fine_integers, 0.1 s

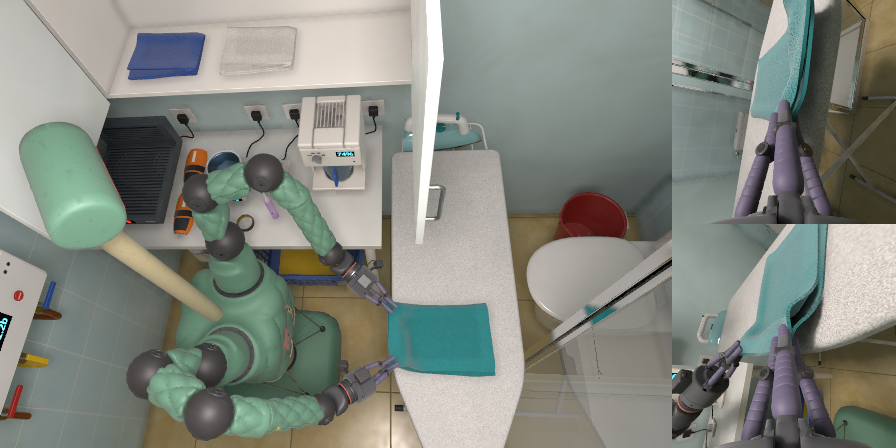R 525 -134 928, 77 55 -32, 44 -82 -37, 9. L 522 28 926, 75 -58 -31, -64 -51 -57, 10. Camera 543 -349 2297, -13 43 -89, 99 5 -12
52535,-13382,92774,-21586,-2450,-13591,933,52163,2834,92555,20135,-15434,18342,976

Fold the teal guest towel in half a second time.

55096,-13523,97157,-22255,-2033,-12354,0,54751,3104,96935,20827,-15150,16777,0
